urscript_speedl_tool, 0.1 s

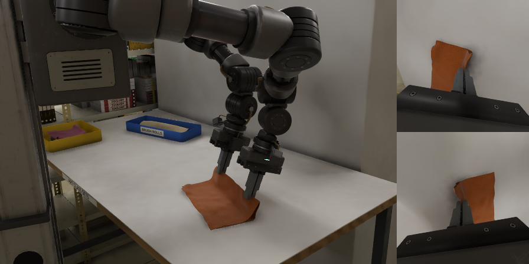R 118 462 938, -31 94 -11, -88 -33 -34, 2. L 52 462 1111, -31 94 -12, 88 34 33, 2. Base. Camera 514, -1 29 96, 100 4 0

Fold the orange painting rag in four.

speedl(in_tool([0.001, -0.085, 0.034, -0.20, 0.02, 0.00]), a=5) # right
rq_move(255) # right
speedl(in_tool([0.000, 0.082, 0.033, 0.17, 0.02, 0.00]), a=5) # left
rq_move(255) # left
set_base([0.000, 0.000, 0.00])
